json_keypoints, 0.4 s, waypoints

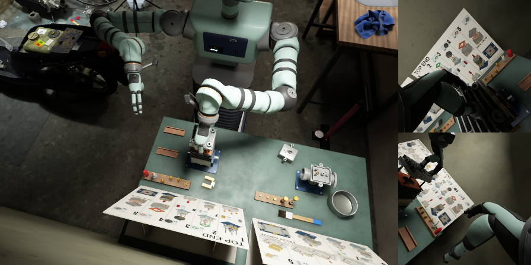R 509 -242 243, 41 13 -90, 86 26 43, 81, tips 13 -11 103, 20 89 104, 5 90 105. L 595 10 223, -14 0 -99, -99 0 14, 29, tips 12 -16 104, 17 -58 105, 4 -58 105. Base. Camera 933 93 969, -45 -12 -89, -24 97 -1
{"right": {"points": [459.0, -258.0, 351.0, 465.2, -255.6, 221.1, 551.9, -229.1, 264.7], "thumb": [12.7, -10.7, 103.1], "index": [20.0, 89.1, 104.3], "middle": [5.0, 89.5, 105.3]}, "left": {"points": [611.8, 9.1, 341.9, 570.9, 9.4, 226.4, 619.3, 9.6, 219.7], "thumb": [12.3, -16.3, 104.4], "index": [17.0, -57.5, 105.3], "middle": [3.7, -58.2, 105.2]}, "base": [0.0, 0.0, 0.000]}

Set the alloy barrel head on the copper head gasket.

{"right": {"points": [459.0, -258.1, 351.2, 465.0, -255.7, 221.2, 551.8, -229.3, 264.7], "thumb": [12.8, -10.0, 103.1], "index": [20.1, 89.0, 104.4], "middle": [5.6, 90.2, 104.9]}, "left": {"points": [611.9, 8.9, 332.6, 578.7, 9.5, 216.0, 612.2, 9.2, 211.4], "thumb": [13.8, -37.4, 99.2], "index": [16.7, -44.0, 101.4], "middle": [3.9, -50.9, 103.0]}, "base": [-0.1, -0.5, 0.000]}
